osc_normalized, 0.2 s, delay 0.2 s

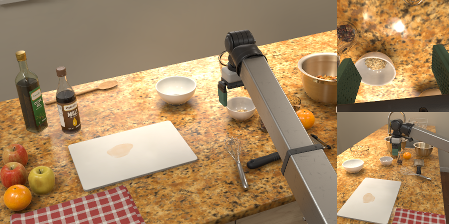R 969 -124 150, 0 0 -100, 0 100 0, 94. Camera -237 527 934, 81 -28 -52, -36 -93 -5

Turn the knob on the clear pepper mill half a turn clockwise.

[-0.030, -0.159, 0.048, -0.014, -0.011, 0.083, -1.00]
